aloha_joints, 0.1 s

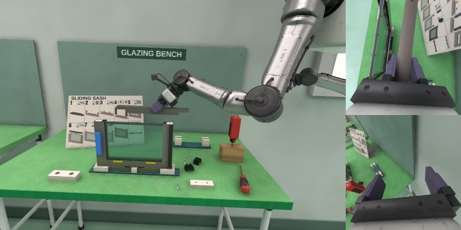R joints -20 31 -33 140 -18 -41 -148, 329 -116 366, 85 40 -34, 42 -91 0, 94. L joints -8 22 23 103 -6 -70 -136, 398 590 272, 38 59 -71, 84 -54 0, 30. Torso joints 682. Base. Camera -320 907 455, 84 -48 -26, -49 -87 4
[-0.131, 0.388, 0.399, 1.800, -0.099, -1.213, -2.381, 0.32, -0.347, 0.538, -0.578, 2.435, -0.317, -0.707, -2.582, 1.00, 0.682, 0.000, 0.000, 0.000]

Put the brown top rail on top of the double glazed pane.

[-0.161, 0.451, 0.478, 1.726, -0.024, -1.146, -2.407, 0.00, -0.347, 0.536, -0.579, 2.435, -0.317, -0.708, -2.582, 1.00, 0.682, 0.000, 0.000, 0.000]
